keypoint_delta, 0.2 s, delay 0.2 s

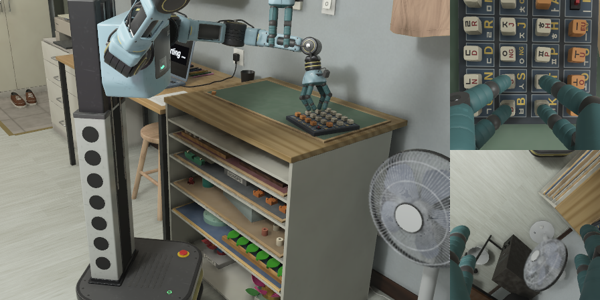R 145 239 1325, 0 100 0, 13 0 99, 112, tips 19 -66 131, 19 66 131, -19 66 131, -19 -66 131. L 345 575 1790, 11 94 -32, -92 -3 -40, 28, tips 19 22 131, 19 -22 131, -19 -23 130, -19 22 131. Base. Camera 636, 0 39 92, 100 -1 0

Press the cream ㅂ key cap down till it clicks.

R503501501500499500500499500 L493489508506499498496500498t500499500i500500500m500502502r500501500 B500500500
